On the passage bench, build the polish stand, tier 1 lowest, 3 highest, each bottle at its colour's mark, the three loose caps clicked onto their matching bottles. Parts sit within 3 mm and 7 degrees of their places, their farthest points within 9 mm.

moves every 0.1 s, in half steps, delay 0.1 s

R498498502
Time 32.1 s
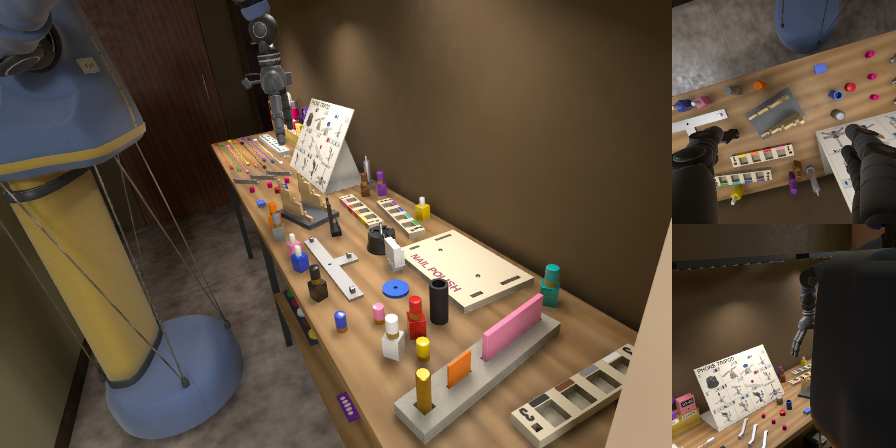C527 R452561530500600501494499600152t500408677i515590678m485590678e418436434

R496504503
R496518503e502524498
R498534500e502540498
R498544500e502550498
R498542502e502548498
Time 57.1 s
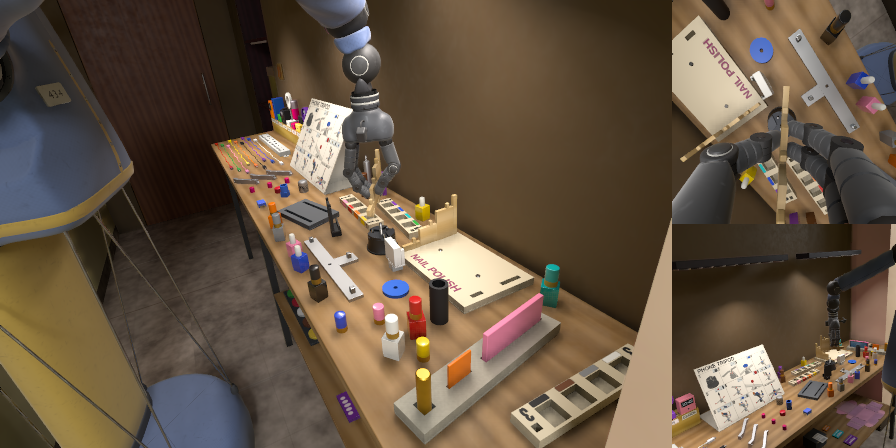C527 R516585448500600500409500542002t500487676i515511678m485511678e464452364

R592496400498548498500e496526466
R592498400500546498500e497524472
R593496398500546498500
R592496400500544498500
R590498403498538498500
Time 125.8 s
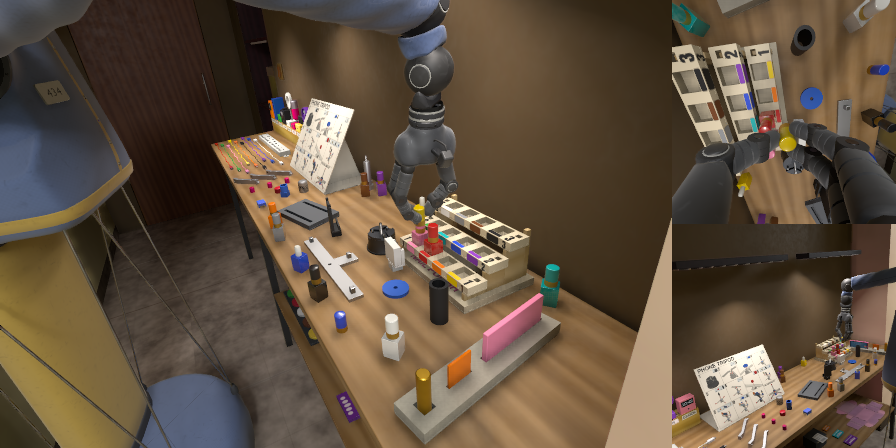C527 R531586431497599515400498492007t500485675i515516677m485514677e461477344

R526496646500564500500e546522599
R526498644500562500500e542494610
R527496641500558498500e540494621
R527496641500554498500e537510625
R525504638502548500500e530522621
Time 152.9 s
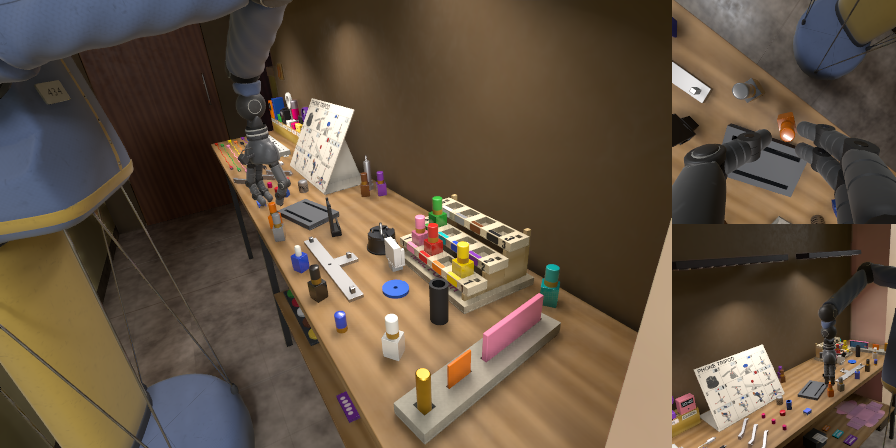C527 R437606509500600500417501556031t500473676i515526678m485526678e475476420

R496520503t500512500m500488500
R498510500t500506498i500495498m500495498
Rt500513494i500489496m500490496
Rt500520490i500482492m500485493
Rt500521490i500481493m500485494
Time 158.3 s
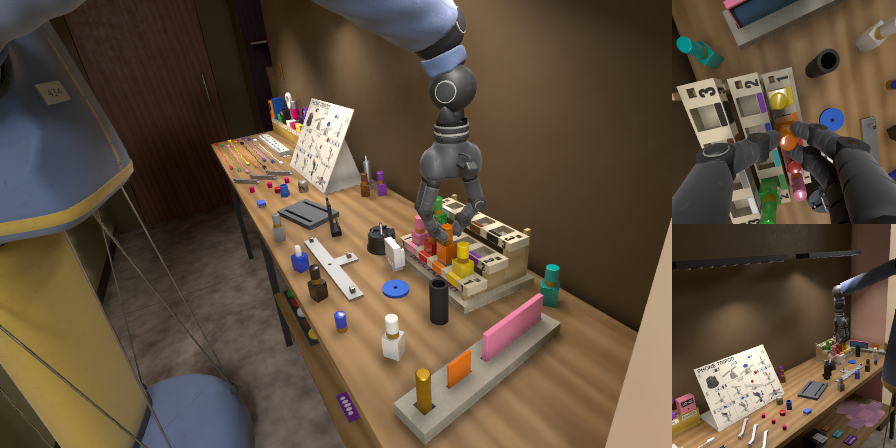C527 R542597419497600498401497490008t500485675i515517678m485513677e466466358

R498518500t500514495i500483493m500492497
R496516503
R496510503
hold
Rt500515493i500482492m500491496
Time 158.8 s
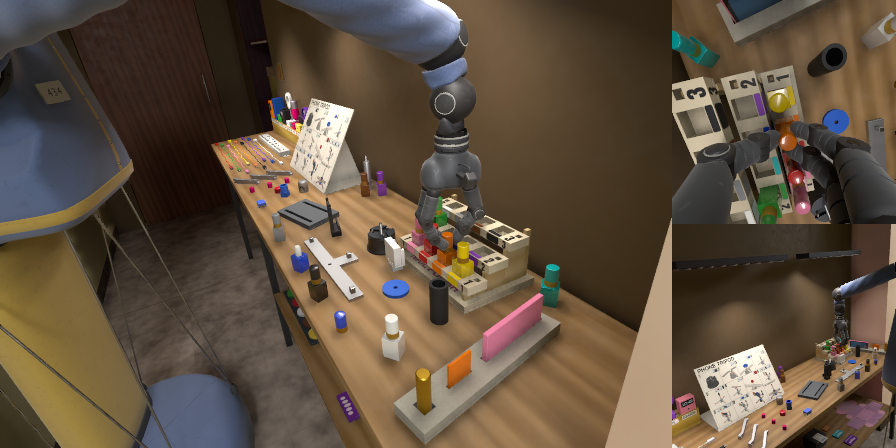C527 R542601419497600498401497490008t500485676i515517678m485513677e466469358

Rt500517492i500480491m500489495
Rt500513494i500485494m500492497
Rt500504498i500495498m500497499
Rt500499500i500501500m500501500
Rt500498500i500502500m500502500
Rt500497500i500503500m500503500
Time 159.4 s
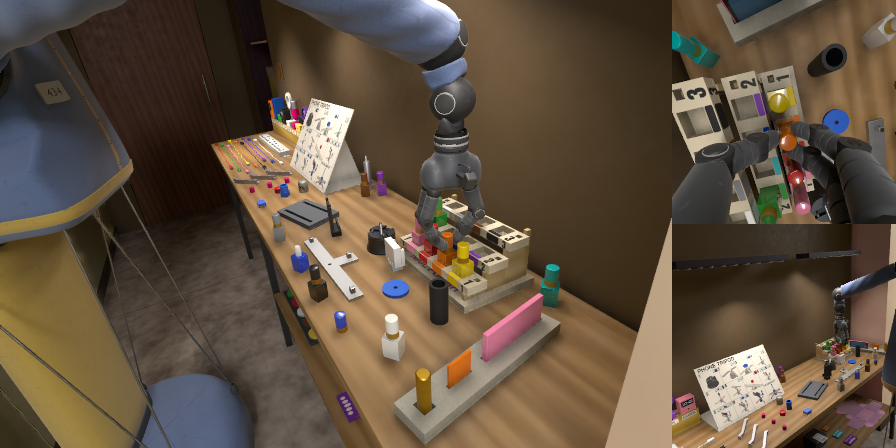C527 R542601419497600498401497490011t500483675i515519678m485514677e466469358

Rt500496500i500504500m500504500
Rt500491501i500509500m500512501
Ri500510500m500514501
Ri500506500m500511501
Ri500500501m500503500
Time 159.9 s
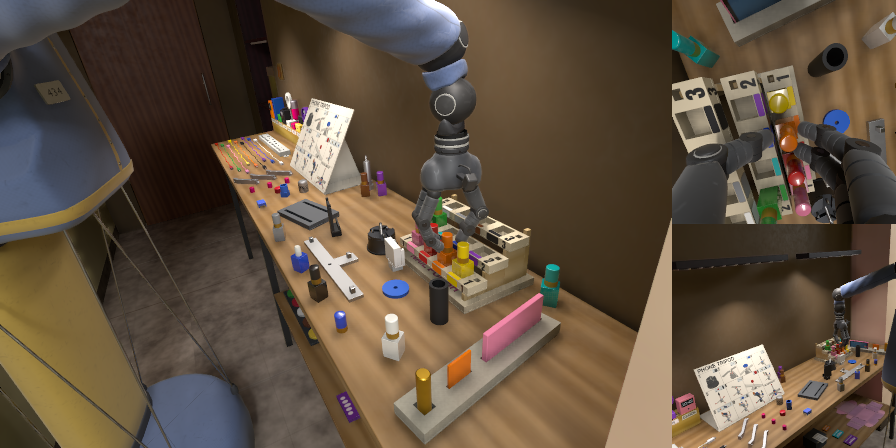C527 R542602419497600498401497490032t500474676i515529678m485528678e466470358

R496492503t500499500m500499500
R496470503
R496448501
R487438496
R470446489
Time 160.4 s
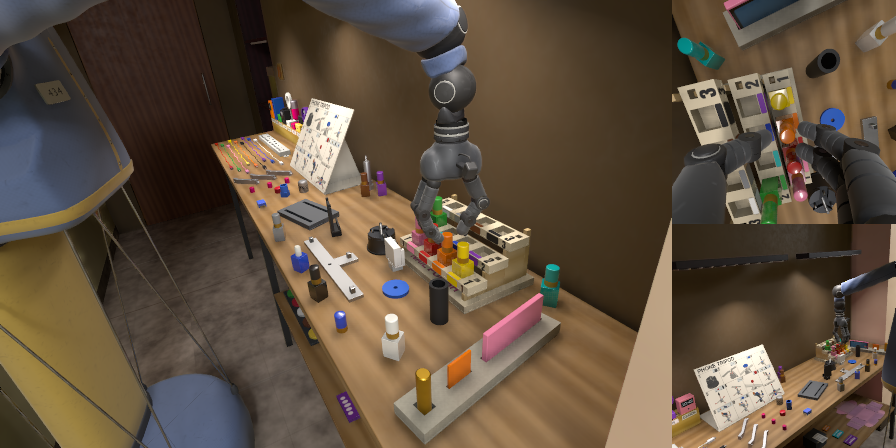C527 R541594419497600498401497490031t500473676i515527679m485526678e464465356

R445464475500502500500
R420486462e463486427
R400496451500502500500
R387498447502502500500
R383498446502502500500
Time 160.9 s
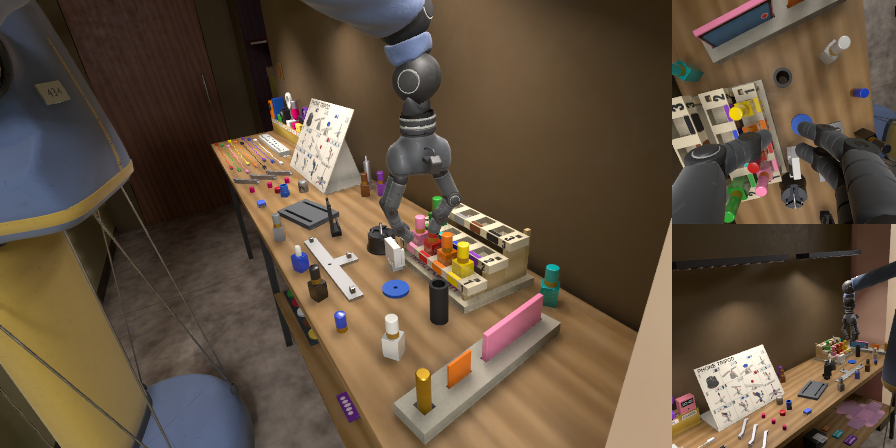C527 R521589408499600499400499491031t500473676i515527679m485526678e453461335

R380500444500502500500e436504406
R380506444500502500500e436508414
R385514448e434516414
R403536456500502502500e450530434
R425556465500502502500e465538451
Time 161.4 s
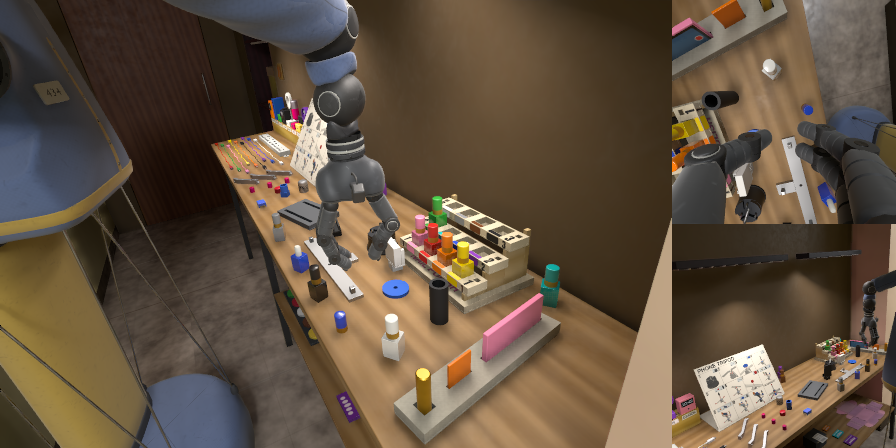C527 R490594393501600499400501493031t500473676i515527679m485526678e436464312

R451574476500502502500e485544474
R472578489500502500500e494562481
R485564497e500566488
R492544499e501550494
R496518501
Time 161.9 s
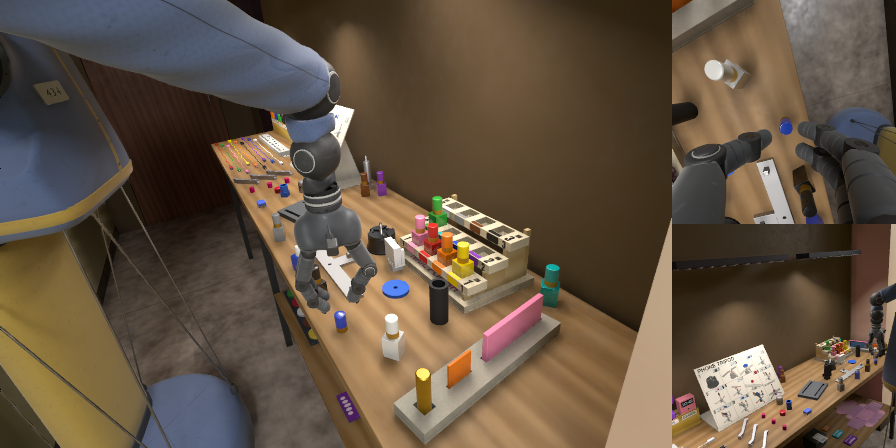C527 R485610390500600499400500494031t500473676i515527679m485526678e435476308

hold
R498496502
hold
R498500502
R500508502
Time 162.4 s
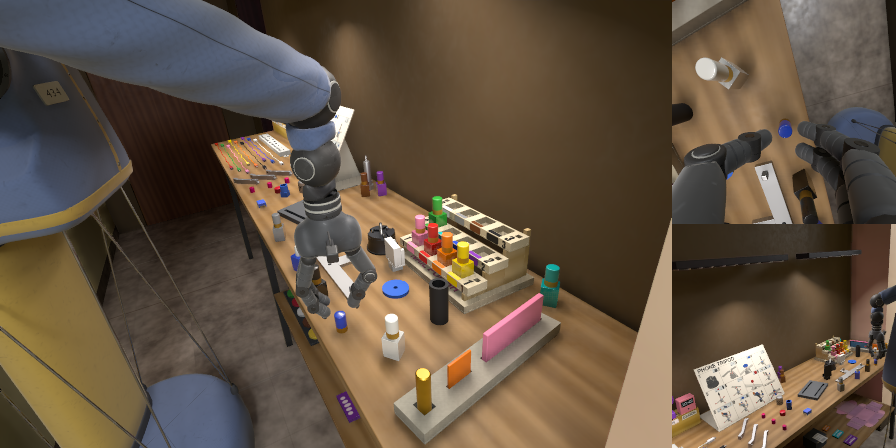C527 R485611391500600500400500494031t500473676i515527679m485526678e435477308

R502518502
R502528502
R500534502t500504500i500495499m500497500
R496530503t500511500i500487499m500489500
R496520503t500511500
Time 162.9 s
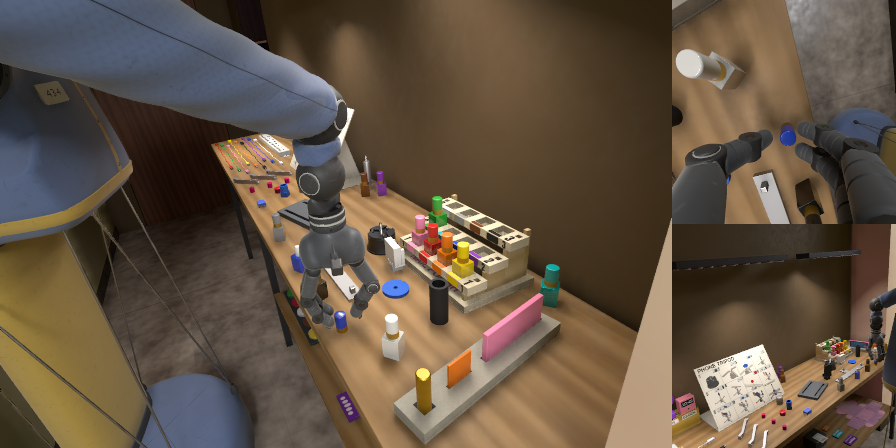C527 R485619391500600500400500494017t500480676i515519678m485520678e437481309

R498506502t500501500i500499500m500500501
R498500500t500506497i500496498m500496498
Rt500515493i500488495m500490495
Rt500525488i500480492m500481492
Rt500521491m500484494
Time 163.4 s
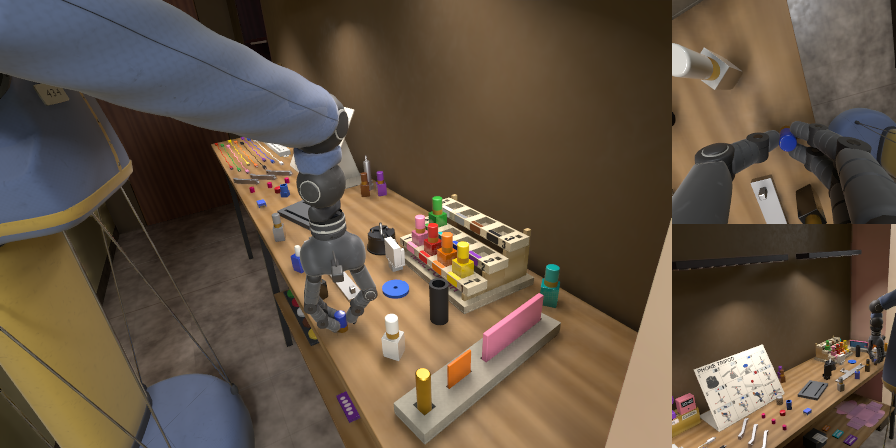C527 R486620390500600500400500494008t500486674i515516677m485515676e437482309

Rt500514494i500485495m500489497
hold
hold
R498486502
R498472502
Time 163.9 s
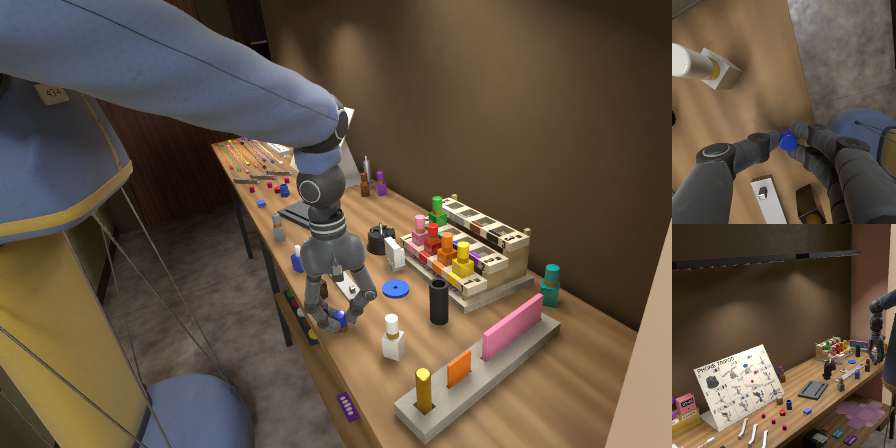C527 R485619390500600500400500494008t500485675i515516678m485515677e437482309

R497452505500502500500
R496434509500506500500e491468494
R490410522500510502500e494458499
R481396542500514502500e499452506
R470406568498520502500t500516493i500484493m500488495e517460525
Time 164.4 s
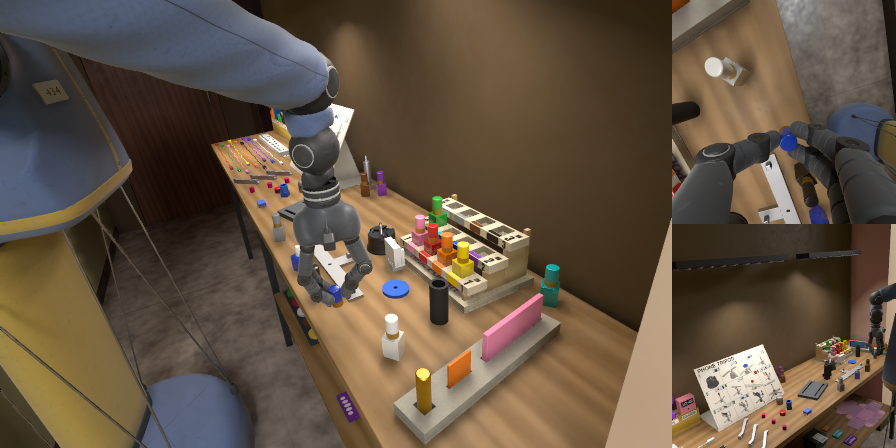C527 R484601395500600500400500501008t500485675i515516678m485515677e435472308

R459426591498524502500t500518491i500482492m500486494e534466545
R451454610499526504500t500521490i500480491m500484493e549478558
R448476619499526504500t500522489i500479491m500484493e559488571
R447492621501526504500m500483493e563500582
R447496621501524504500t500522489e562502582
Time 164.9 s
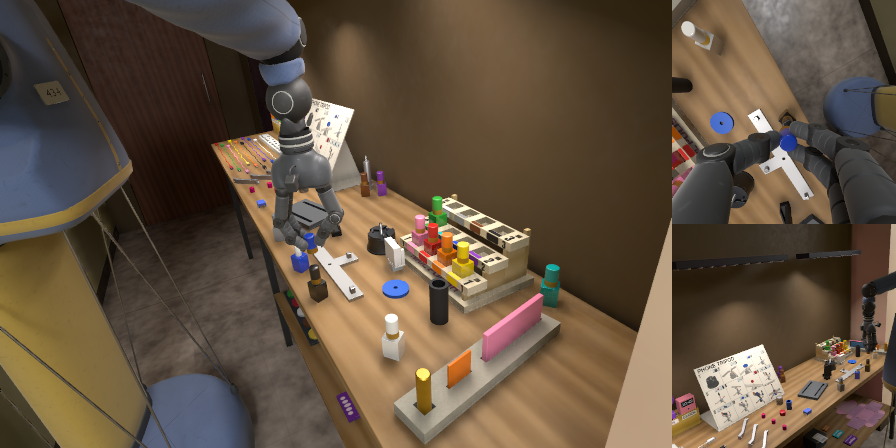C527 R472590422498600500403498523007t500485675i515516677m485515677e448466325

R448502615503522504500e555506582
R452508606502520502500
R462526580502514502500
R473542554500510502500
R488546524500506502500
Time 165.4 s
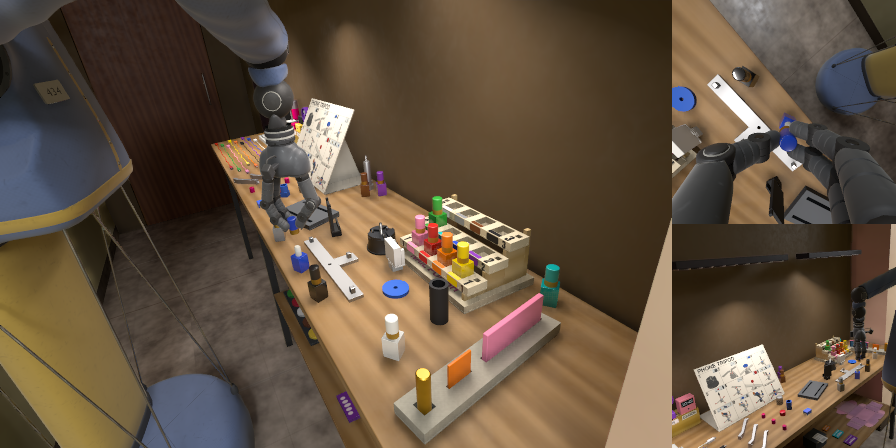C527 R461595445496600500408496538007t500485675i515516677m485515677e461470345

R496540509502504500500t500518492i500482493m500487495
R496522503t500516493i500484493m500488495
Rt500515494i500485494m500489496
R496496503
hold
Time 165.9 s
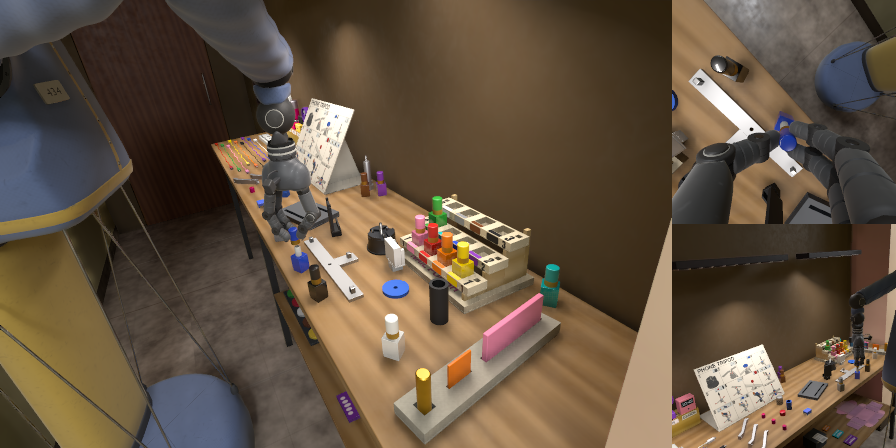C527 R461601446496600501408496539008t500485675i515516677m485515677e462475346

R498500502
R500506500498498500500
R502510500496496501500e506500509
R500508502
hold
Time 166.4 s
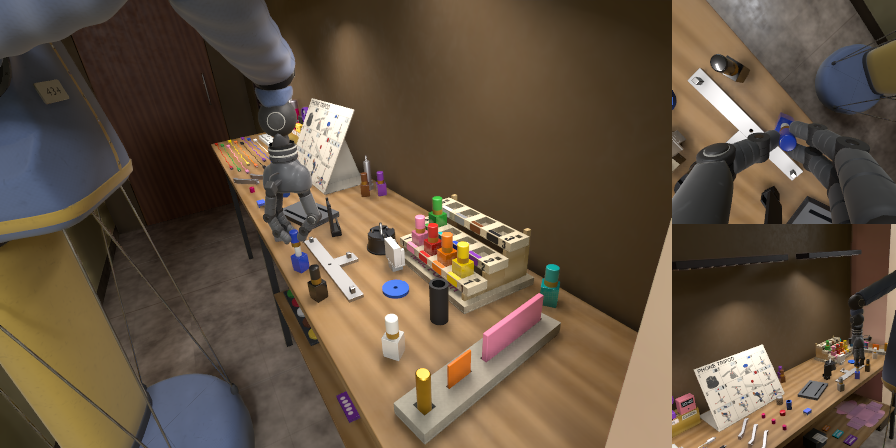C527 R462603446496600500408496538008t500485675i515516677m485515677e463474348

hold
hold
hold
R498500500
R498510500
R498518500
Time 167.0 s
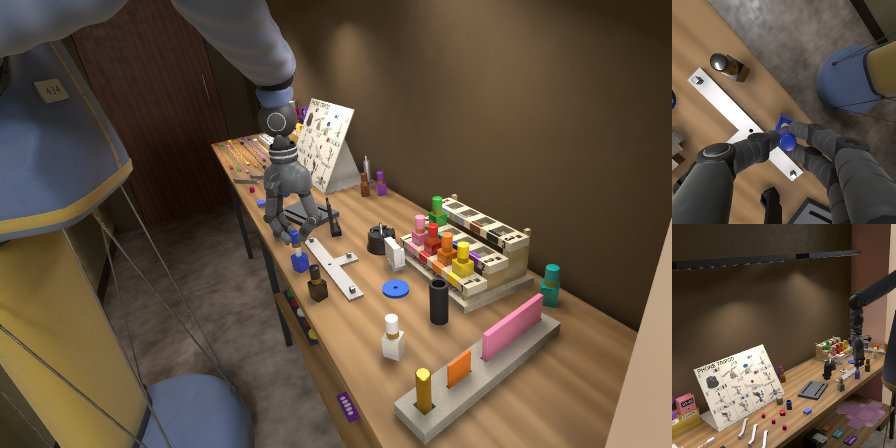C527 R461604446496600500408496538008t500485675i515516677m485515677e463475348

R498522500
R498522502
R498522502
R498522502
R498522500
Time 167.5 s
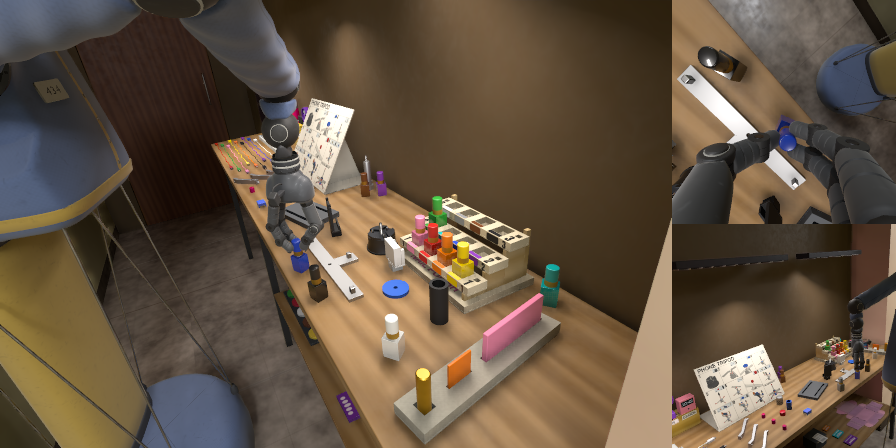C527 R462609446496600500408496538008t500485675i515516677m485515677e464479349

R498528500t500518492i500483493m500487495
R498526500t500521490i500482493m500485494
Rt500523488i500480492m500483493
hold
Rt500522489
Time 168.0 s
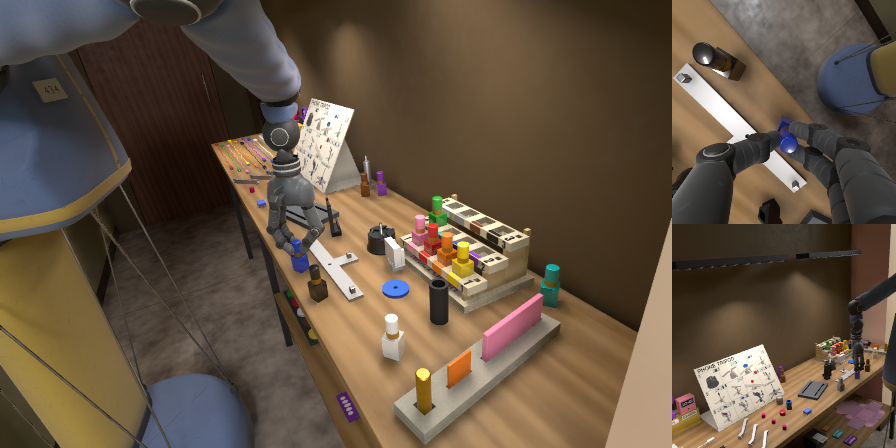C527 R462611446496600500407496538006t500486674i515516676m485514676e464481349

hold
hold
R496512501
R496504501
R496496501e498496500
R496488501e497486496
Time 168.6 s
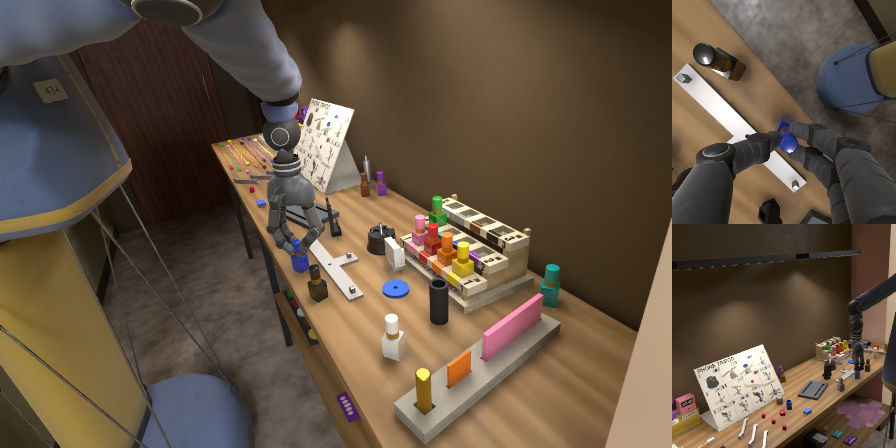C527 R462610446496600500408496538007t500486674i515516677m485515676e463480349

R496480501
R496476503t500520490i500481493m500485494
R496484503t500515494i500485495m500489496
hold
hold
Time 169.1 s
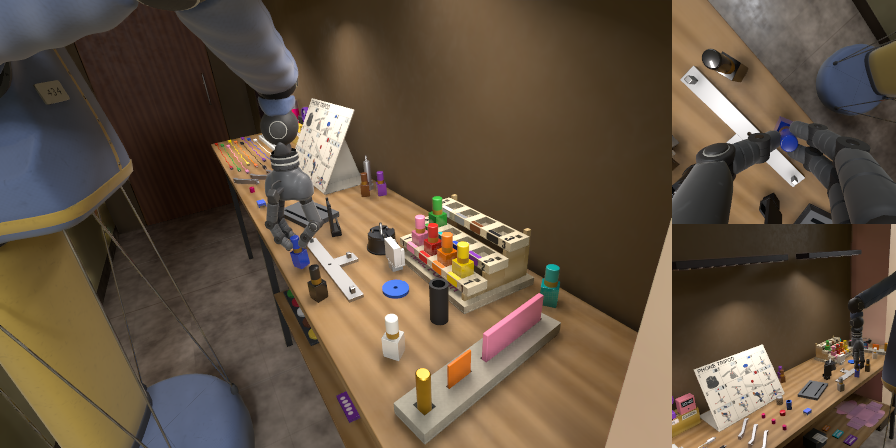C527 R462607446496600500408496538008t500485675i515516678m485515677e463477348

Rt500518492i500483494m500487495
R498494502t500522489i500480492m500484493
R496484503t500523488i500479491m500483493
R498472502
R500452500
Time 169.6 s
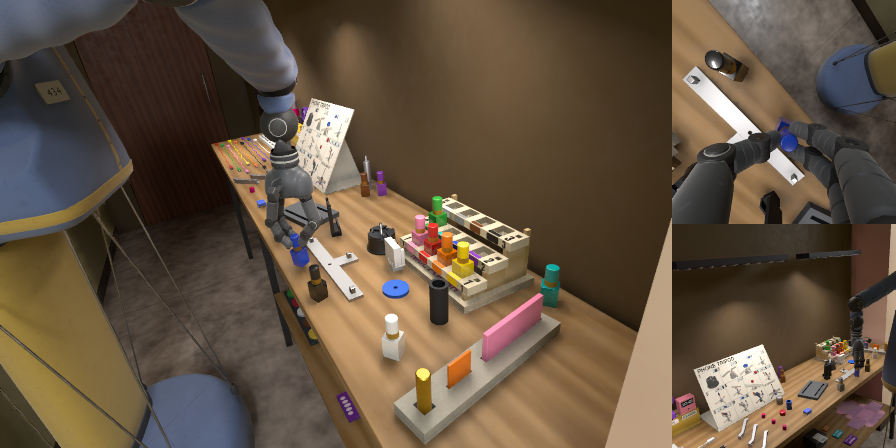C527 R462604446496600500408497538007t500486675i515516678m485515677e463475348

R506432499500504500500
R522408496500508500500e480444479
R543394490498510500500e478436478
R574402483498512500500e478446478
R602424478500514500500e481456485
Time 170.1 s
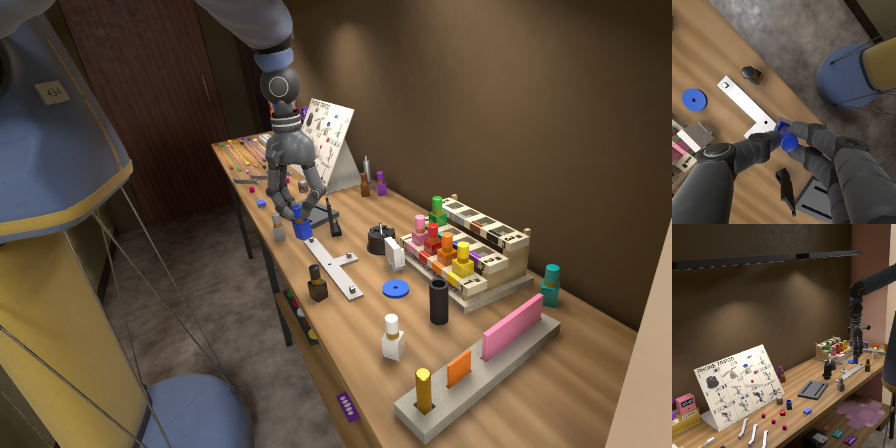C527 R471582444496600500410497544007t500486675i515516678m485515677e458462343

R621456470500516500500e486448501
R630478468500518500500e494460509
R630490468498518500500e505488515
R630496466498518498500e511508516
R632498466500518498500e517514525
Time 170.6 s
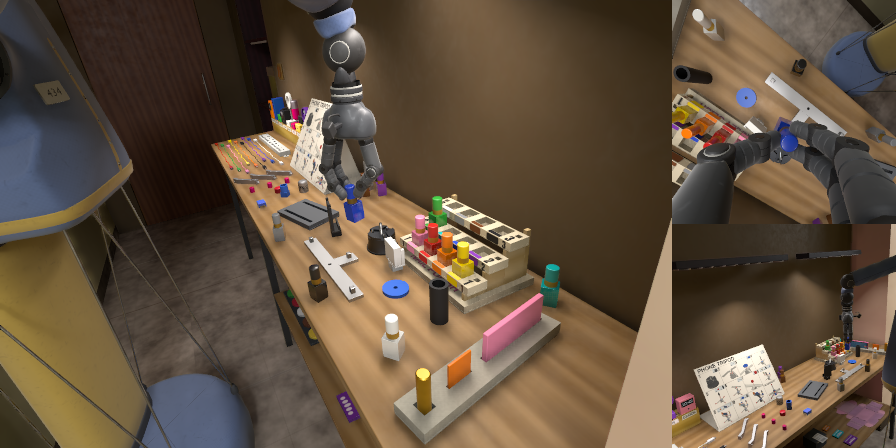C527 R504576435495600501418495557007t500486675i515516678m485515677e457455346

R630498466500518498500e520514533
R630498468499518496500e524516542
R630496468499516496500e528516552
R627498469499514496500e531520559
R619504471497512496500e532524565
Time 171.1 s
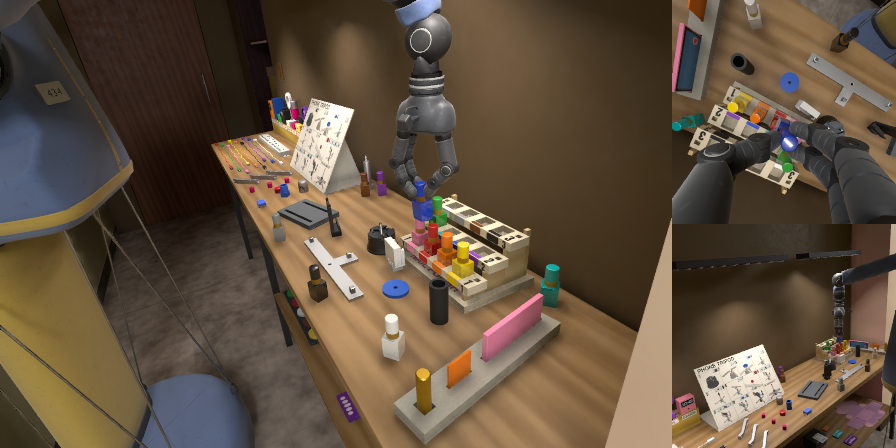C527 R539576426494600502428494569007t500486675i515516678m485515677e463457357

R589524478497510496500e528536556
R560540485e524542544
R529548493500504498500e517540527
R510540498e513536516
R498526502
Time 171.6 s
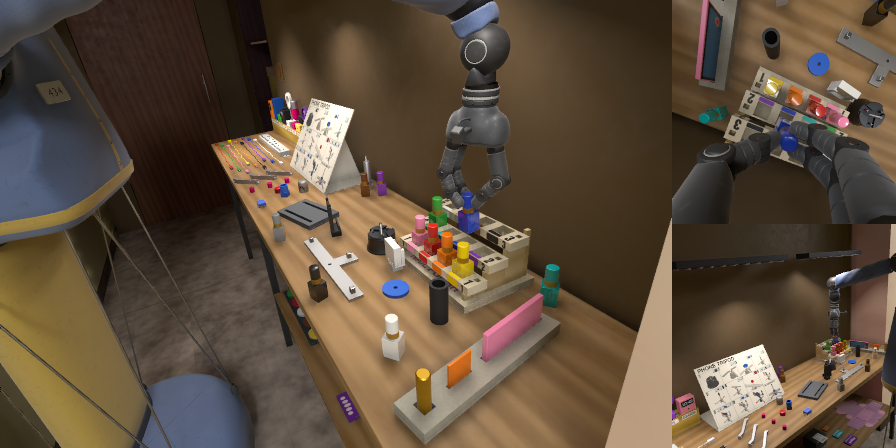C527 R554586422494600502432495573007t500486675i515516678m485515677e468465366

Rt500517492i500482492m500487495
Rt500516493i500483493m500488496
Rt500515494i500484493m500489496
hold
Rt500515493
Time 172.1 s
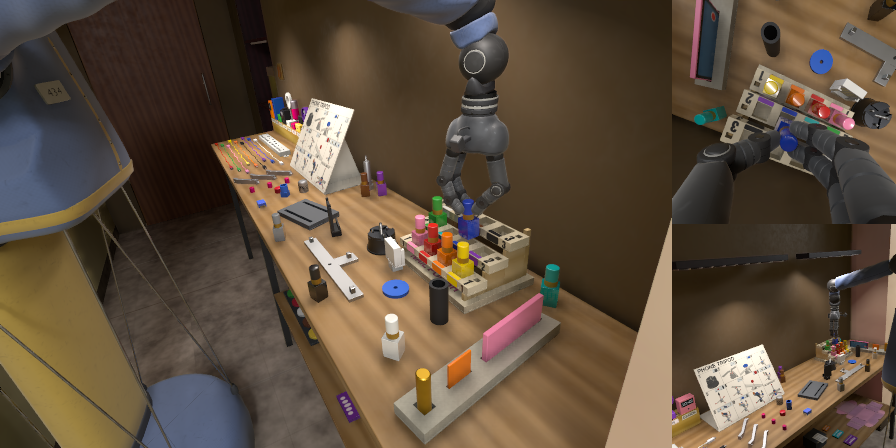C527 R553587423495600502432495573008t500485675i515516678m485515677e468466366

hold
R496500501498502500500
R494506501497504505500
R494510501497504507500
R496510501
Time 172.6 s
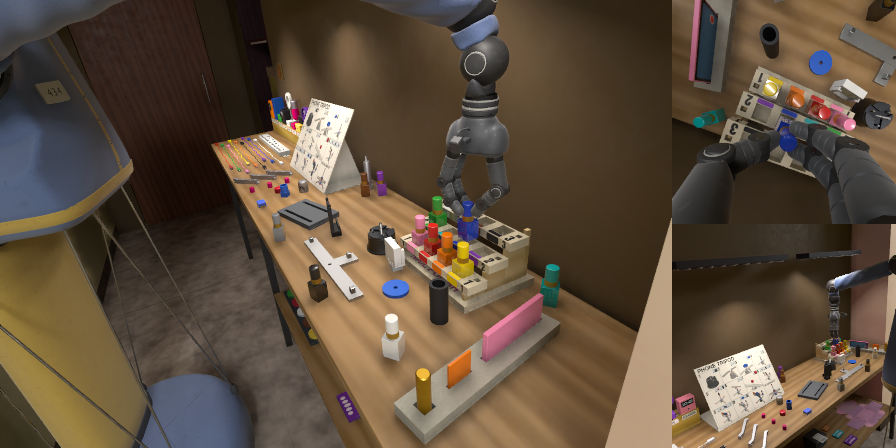C527 R553589422492600501433494574008t500485675i515516678m485515677e469467368

R498510500498500502500
R496514501
R496516503
R496516503
R496512503
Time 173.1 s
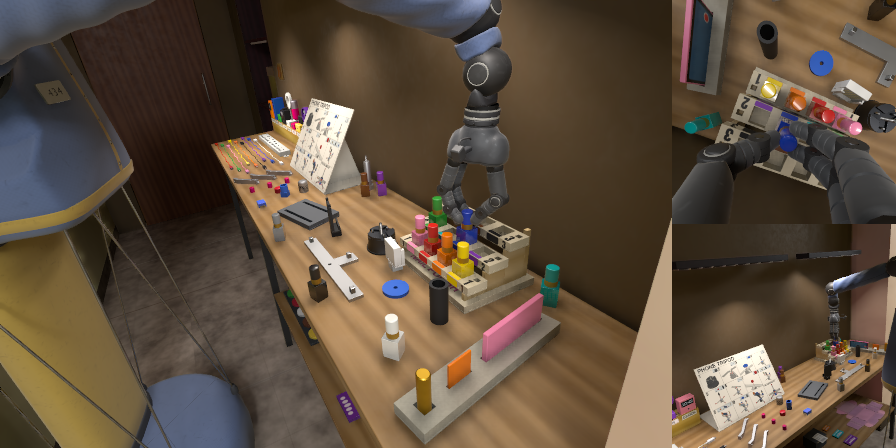C527 R553593422491600500433494574008t500485675i515516678m485515677e470470370

hold
Rt500517492
Rt500520490i500482492m500487494
Rt500522489i500480491m500485493
Rt500512495i500489496m500491497
Rt500501500i500499500m500499500
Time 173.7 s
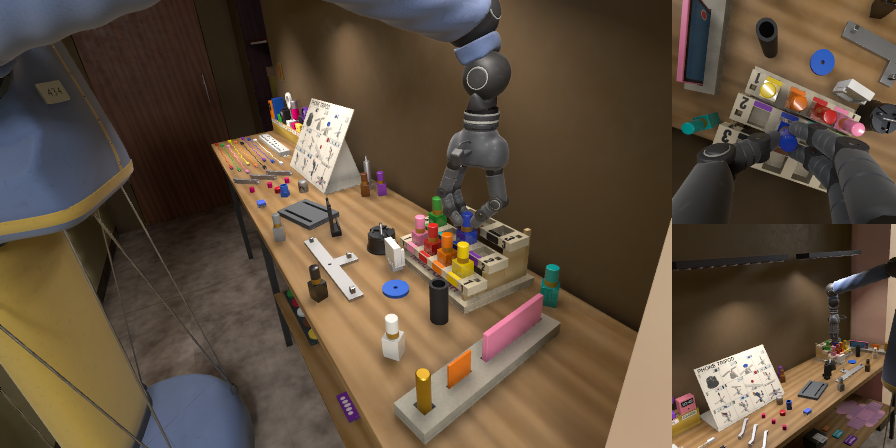C527 R553594422491600500433494574009t500484676i515517678m485515677e470470370

Rt500498500i500501500m500502500
Rt500497500i500502500m500503500
Rt500497500i500503500m500504500
Rt500492500i500507500m500508501
Rt500492501i500509500m500511501
Rt500493501m500508501
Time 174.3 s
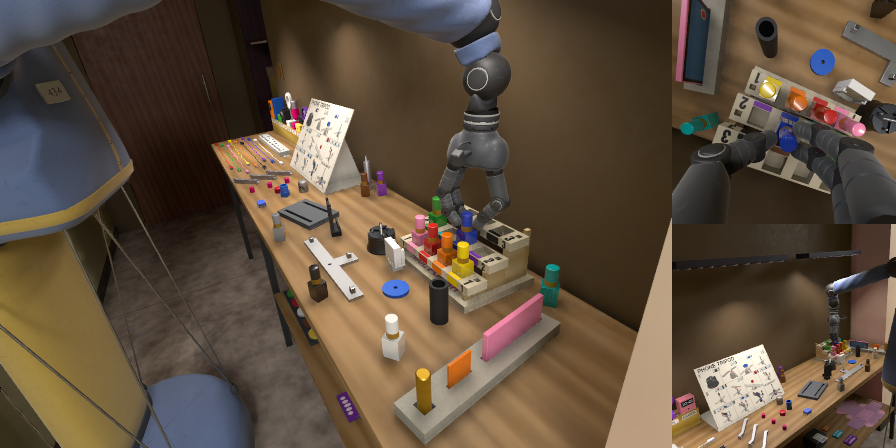C527 R553594422491600500433494574024t500477676i515524678m485523677e470470370

Ri500503501m500503501
hold
R498486502t500499500i500499500
R498462502
R502444498502498498500
R508438488505496493500
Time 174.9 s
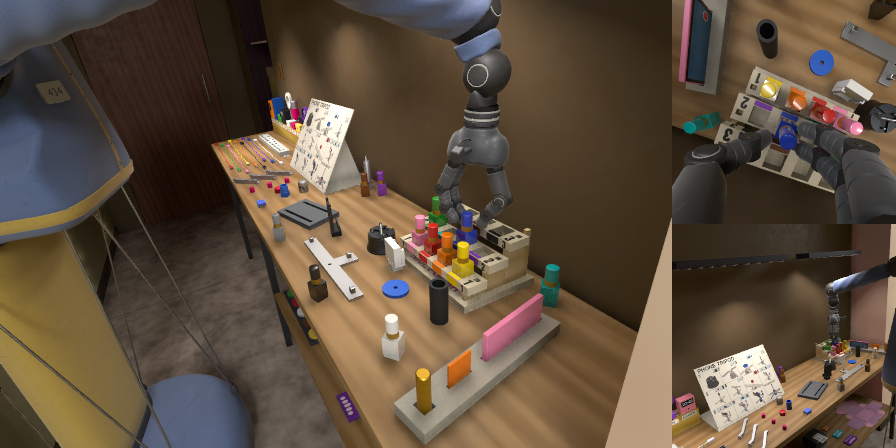C527 R553588422492600500433494574031t500473676i515526678m485526678e469467369

R523452469508492488500
R547472445513486483500e483498450
R568490427520478476500e477512431
R582500412529472470500e467530404
R581510408535472467500e464548399
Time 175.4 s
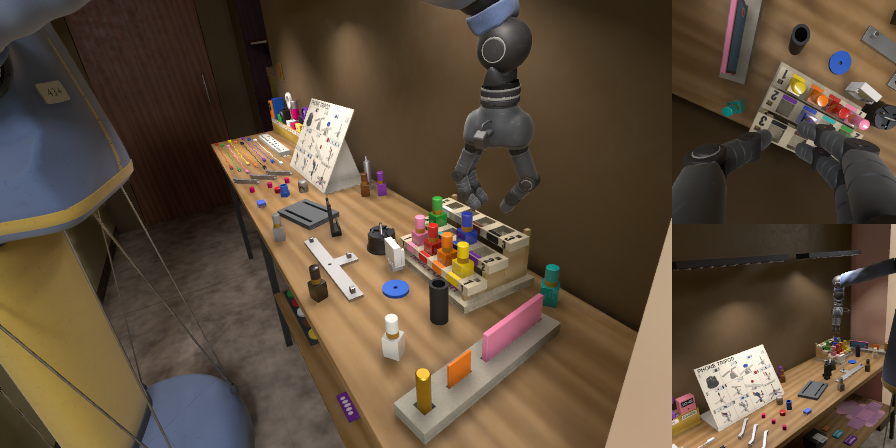C527 R568582408507599515422496562031t500473676i515526678m485526678e463466352

R572528416535474469500
R559548434532476472500
R539570458526480477500
R520574476519486482500
R506560491512492490500
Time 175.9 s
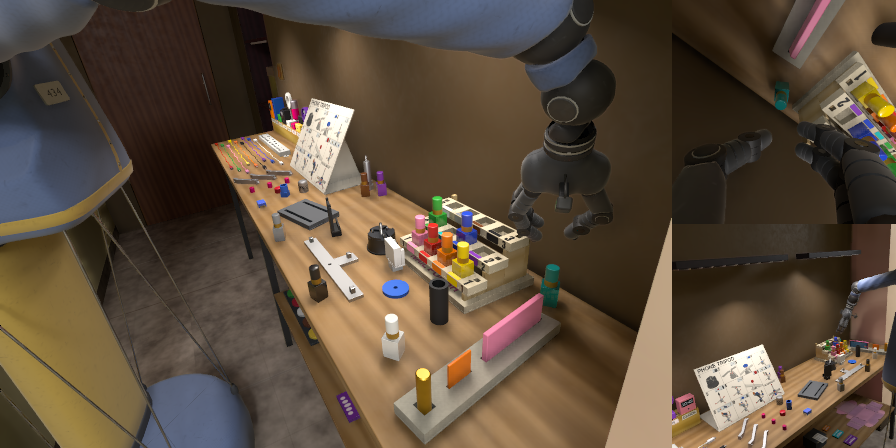C527 R581594394520589540411499546031t500473676i515526678m485526678e458482337

R498534500507496495500
R494514503
R496502501
hold
hold
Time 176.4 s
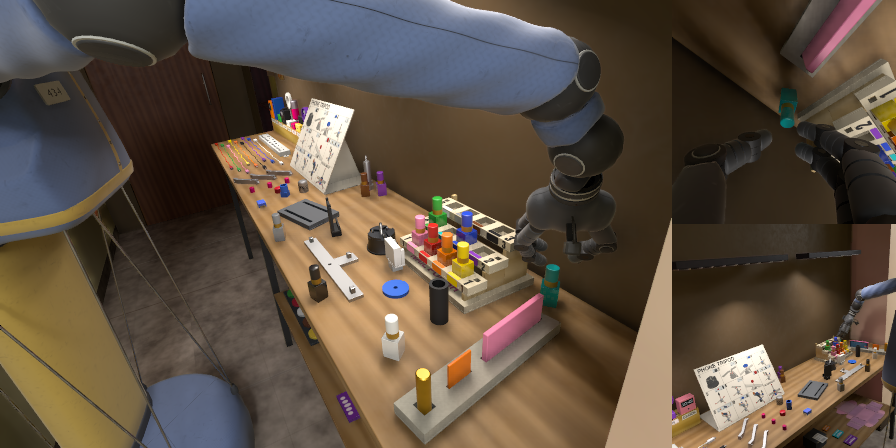C527 R582601393522587544410500544031t500473676i515526678m485526678e457487336

R498508500500502498500
R498520498
R496532499
R498534500t500504500i500496500m500495500
R498530502t500512500i500488500m500487500
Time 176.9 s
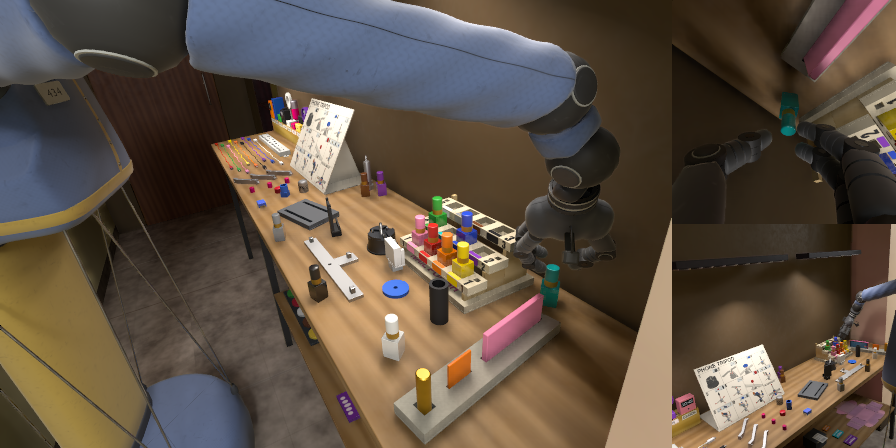C527 R582606392522587544410501544030t500473676i515526678m485526678e457491336

R498518502i500488500
R496508503t500506498i500494498m500494498
R496500501t500514494i500488495m500489495
Rt500523489i500482492m500482492
Rt500524488i500480492m500482492
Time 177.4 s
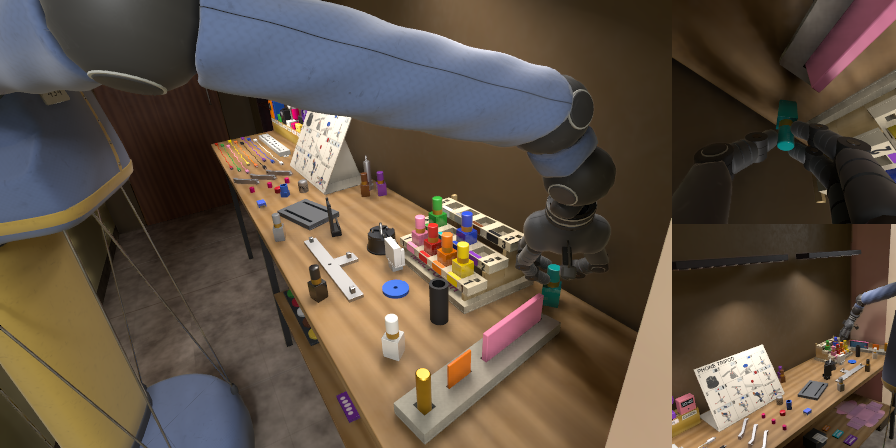C527 R582610392523587544410501544011t500483676i515517677m485515677e458493336

Rt500524488i500479492m500481492
Rt500524488
hold
Ri500479491
R496496503
R496486503
R498472502
R498448502500496500500t500519491i500483493m500485494
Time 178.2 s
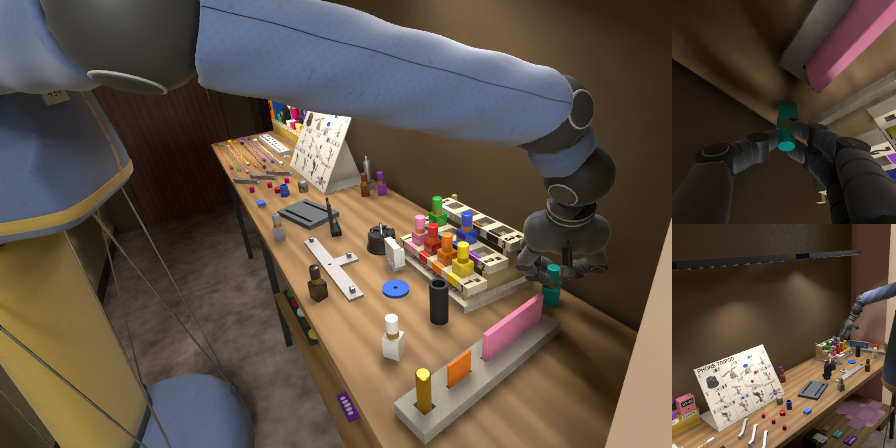C527 R582608392523587544410501544009t500484675i515517677m485515677e457491336

R498424500500490500500t500516493i500485494m500488495
R498394500500480500500t500518492i500484494m500487495e511444526
R498372502498472502500e520424541
R494364509498466502500
R485372521496464503500t500520491i500482493m500484494
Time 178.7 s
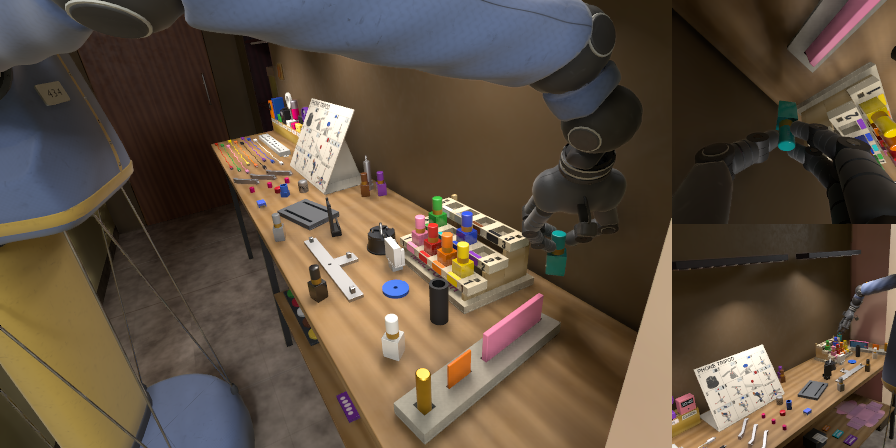C527 R582586392516587547405501530010t500484675i515517678m485515677e458474340

R467400543496462503500t500523489i500480491m500482492
R449432566497460505500t500524488i500479491m500481492e520458553
R429466590497456505500e519472549
R417486604496452503500
R410498612496452503500t500522490i500480492m500483493e519484549
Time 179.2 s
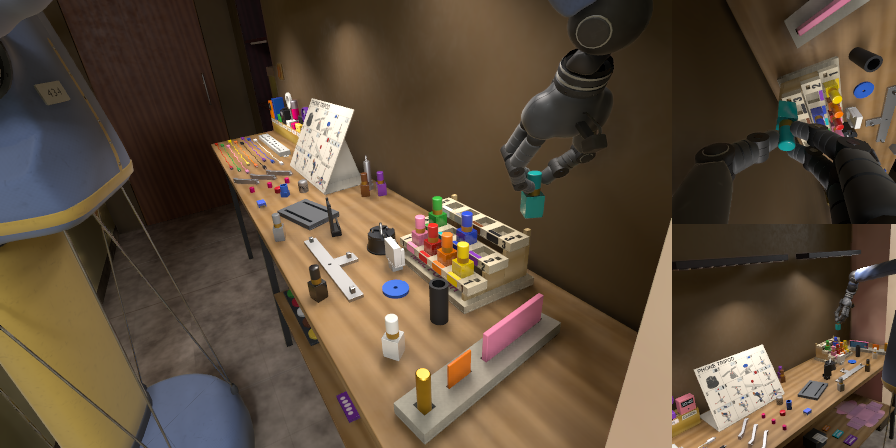C527 R570567407497588547400500495009t500484675i515517678m485515677e460460348

R412502611496454503500t500522489i500480491m500482492e522492553
R420520600496460503500t500524488i500479491m500481492
R434540583496466503500
R453566557498474502500
R473578533498480502500t500519491i500482493m500485494
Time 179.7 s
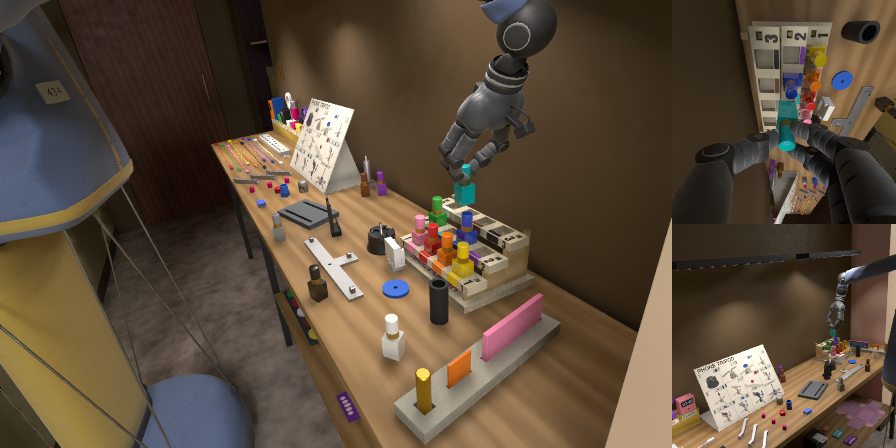C527 R550573432481589540408498460009t500484675i515517678m485515677e464460358

R488570512500486502500t500517493i500484494m500486495e525554536
R495550505500492500500t500516493i500485494m500487495e519552525
R498524500e511534514
Re508520513
R496494503500500500500
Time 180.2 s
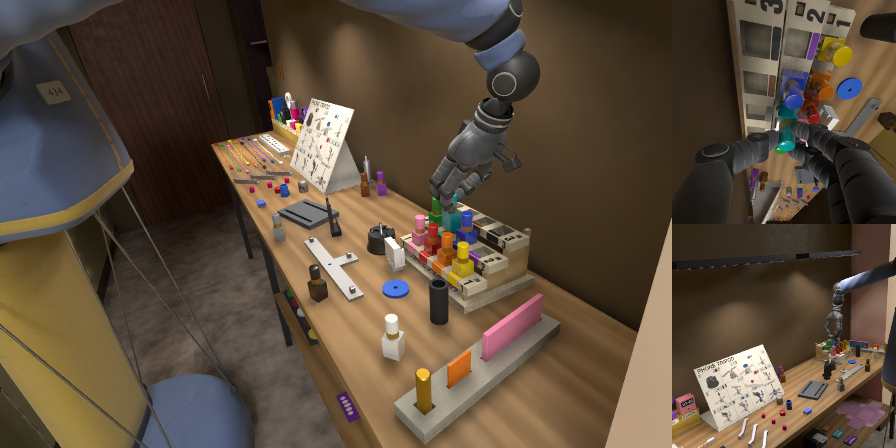C527 R548587434476589538412497453010t500484675i515517678m485515678e467467362

hold
hold
R500504500504500501500
R502510500507500503500
R500510500507502503500
